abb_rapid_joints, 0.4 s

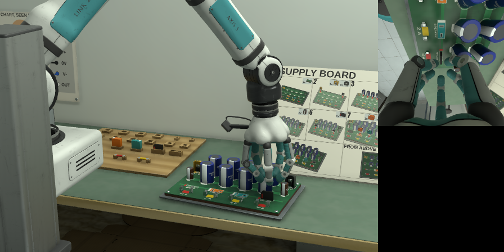R joints 46 35 105 -4 35 16, 430 -396 78, 2 -8 -100, 52 -85 8, 28, tips 0 -22 147, 24 -8 147, 13 17 146, -13 19 147, -21 -7 147. Torso joints 702. Base. Camera -863 -683 607, 89 34 -30, 35 -94 -1
MoveAbsJ [45.9,35.0,105.5,-4.0,35.3,15.7], vmax, fine, tool0;
g_MoveTo 27.9;
Set_thumb [0.0,-21.6,146.5];
Set_index [24.5,-8.0,147.0];
Set_middle [12.7,17.1,146.3];
Set_ring [-13.4,18.6,146.7];
Set_little [-20.9,-7.1,146.7];
Set_torso [702.0];
Set_base [0.0,0.0,0.0];

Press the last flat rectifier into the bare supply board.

MoveAbsJ [45.9,33.4,105.4,-3.8,37.1,15.5], vmax, fine, tool0;
g_MoveTo 27.4;
Set_thumb [0.0,-21.5,146.5];
Set_index [21.4,-6.9,146.6];
Set_middle [13.0,16.9,146.0];
Set_ring [-13.0,18.2,146.6];
Set_little [-21.3,-7.4,145.9];
Set_base [-0.1,-0.1,0.0];
